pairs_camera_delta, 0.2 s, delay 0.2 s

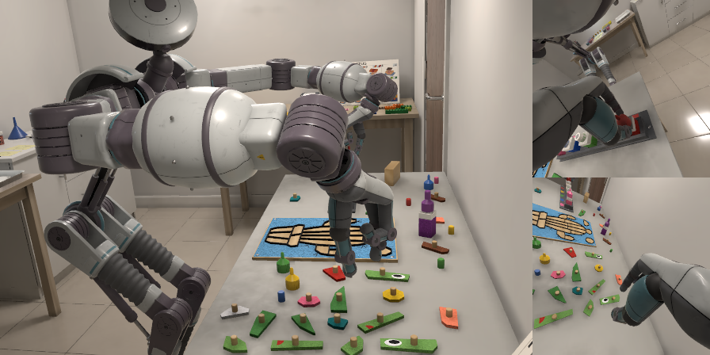R 153 125 803, 8 95 29, 76 -25 60, 25, tips 21 26 154, 23 89 155, 9 54 93. L 293 -87 1796, 8 96 27, 100 -8 -3, 14, tips 26 -34 153, 23 -81 155, 9 -56 78. Base. Camera 557, -8 -95 -29

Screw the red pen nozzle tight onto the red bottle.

R: position x=+0 y=+0 z=+0 thumb thumb_x=+0 thumb_y=+0 thumb_z=+0 index index_x=+1 index_y=+0 index_z=+0 middle middle_x=+0 middle_y=+0 middle_z=+0 | L: position x=-1 y=-21 z=-7 rotation rx=+0.0 ry=-0.4 rz=-0.1 grip=+11 thumb thumb_x=-3 thumb_y=+9 thumb_z=+0 index index_x=-1 index_y=-9 index_z=+0 middle middle_x=+0 middle_y=+1 middle_z=+7 | base forward=+0 left=+0 turn_left=+0.0
